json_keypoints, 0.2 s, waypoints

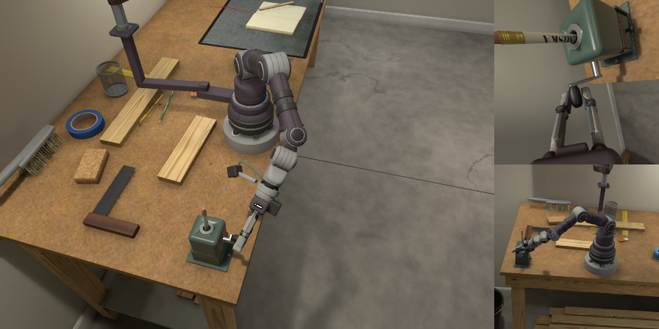R 415 97 1022, 68 -27 -68, -71 0 -71, 17. Camera 714 209 1646, -61 -19 -77, -28 96 -2
{"arm": {"points": [333.2, 129.5, 1103.8, 427.9, 96.6, 1035.3, 401.6, 96.5, 1009.1]}}

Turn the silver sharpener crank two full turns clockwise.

{"arm": {"points": [318.6, 129.3, 1107.5, 412.6, 96.4, 1038.4, 387.8, 96.3, 1013.5]}}
